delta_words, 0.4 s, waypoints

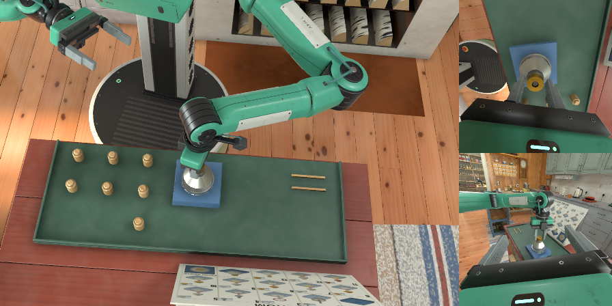R -203 916 750, 83 7 -55, -52 -25 -82, 110. L 4 1107 569, 0 100 0, -33 0 -94, 40. Base. Camera 1233, 6 88 48, 100 -7 0

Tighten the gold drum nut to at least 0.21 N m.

R right 0 tipaway 0 L right 0 ccw 7 close 40 B500500500
